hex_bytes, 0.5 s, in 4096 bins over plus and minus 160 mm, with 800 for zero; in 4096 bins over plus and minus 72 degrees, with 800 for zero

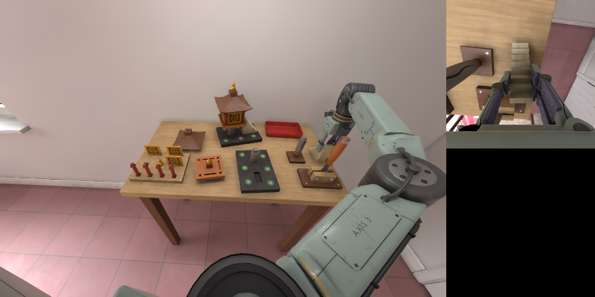R 447 473 509, 0 100 0, 100 0 5, 34. Base. Camera 547, 0 68 73, 100 0 0

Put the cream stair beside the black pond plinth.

7F97DF5848007FF75ACB4800800800
